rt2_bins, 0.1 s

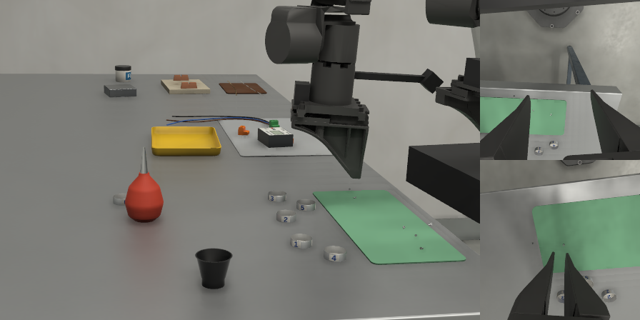R 376 -196 43, 3 -2 -100, 32 95 -1, 14. L 271 27 107, 3 0 -100, -3 100 0, 75. Camera 808 702 313, -28 -93 -26, -96 28 3

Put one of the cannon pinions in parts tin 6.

0 128 128 125 128 128 128 208 128 128 128 128 128 128 0
